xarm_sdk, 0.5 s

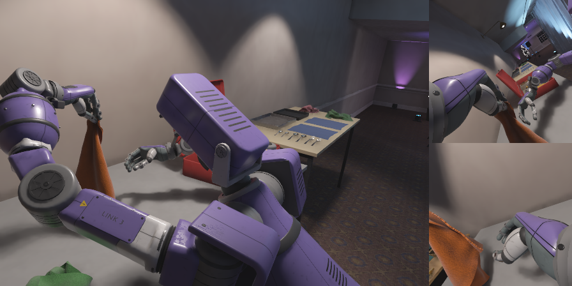R 586 -201 166, 13 92 -38, 99 -14 -1, 26, tips 15 27 124, 21 68 125, 4 68 125, -13 69 122. L 594 -46 372, 0 -57 -82, 0 82 -57, 0, tips 16 -38 124, 22 -51 126, 5 -49 125, -13 -47 122. Base. Camera -57 602 604, 37 -88 -31, -91 -41 9
right.set_servo_cartesian([586.2, -200.8, 166.4, -179.2, -68.0, 81.2])
right.set_gripper_position(227)
right.move_thumb(15.4, 27.2, 124.3)
right.move_index(21.1, 67.9, 125.0)
right.move_middle(4.3, 67.8, 125.1)
right.move_ring(-12.8, 69.0, 121.7)
left.set_servo_cartesian([594.1, -46.0, 372.2, -145.0, 0.1, 179.8])
left.set_gripper_position(0)
left.move_thumb(15.5, -37.6, 124.4)
left.move_index(21.8, -50.6, 125.7)
left.move_middle(4.9, -49.3, 125.2)
left.move_ring(-12.5, -46.7, 121.6)
base.move(0.0, 0.0, 0.0)

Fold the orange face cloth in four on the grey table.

right.set_servo_cartesian([616.4, -140.1, 166.4, -180.5, -69.7, 89.6])
right.set_gripper_position(245)
right.move_thumb(15.5, 25.5, 124.7)
right.move_index(21.1, 68.4, 125.1)
right.move_middle(4.3, 68.1, 125.2)
right.move_ring(-13.0, 68.5, 121.8)
left.set_servo_cartesian([594.1, -46.0, 372.3, -144.9, 0.1, 179.8])
left.move_thumb(22.4, -82.6, 96.1)
left.move_index(18.1, -22.6, 109.4)
left.move_middle(5.0, -35.3, 116.8)
left.move_ring(-12.5, -47.4, 121.6)
base.move(0.1, -0.1, 0.0)
